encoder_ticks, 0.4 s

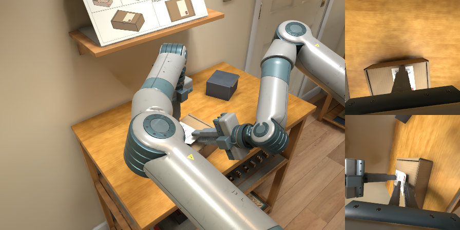R joints 109 17 -107 136 -135 100 32, 588 -42 92, 85 -2 -53, -53 1 -85, 13. L joints 106 3 -98 64 107 -91 59, 687 -44 83, 0 0 -100, -1 -100 0, 0. Torso joints 530. Base. Camera 224 455 668, 54 -57 -62, -74 -67 -3
3294,2243,832,3594,512,3184,2407,13,3254,2084,933,2771,3269,1017,2716,0,530,0,0,2048

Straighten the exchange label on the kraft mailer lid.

3323,2231,856,3628,569,3204,2439,13,3252,2084,931,2772,3267,1019,2716,0,529,0,0,2048
